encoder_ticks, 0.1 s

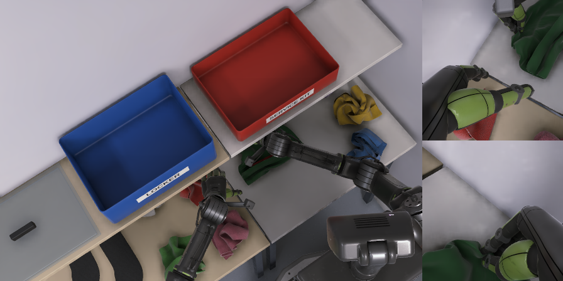R joints 37 10 -43 78 3 -64 40, 607 -63 21, 15 1 -99, 99 5 15, 0, tips 14 40 125, 22 50 126, 4 50 125, -13 47 122, -28 49 109. L joints 54 49 -67 114 47 -63 34, 474 140 102, 0 0 -100, -87 49 0, 60, tips 73 -48 111, 23 -119 118, 4 -127 120, -15 -131 110, -37 -118 92. Torso joints 428. Base. Camera -57 321 1932, 36 -13 -92, -55 -83 -10
2469,2162,1562,2938,2088,1323,2504,0,14,40,125,22,50,126,4,50,125,-13,47,122,-28,49,109,2664,2606,1288,3351,2585,1331,2436,60,73,-48,111,23,-119,118,4,-127,120,-15,-131,110,-37,-118,92,428,0,0,2048

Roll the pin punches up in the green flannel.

2469,2162,1562,2937,2088,1323,2504,0,19,73,108,19,31,117,5,42,121,-13,47,122,-28,49,109,2665,2607,1288,3351,2585,1331,2435,96,21,11,124,21,-108,123,4,-108,126,-12,-108,121,-28,-105,102,428,0,0,2048
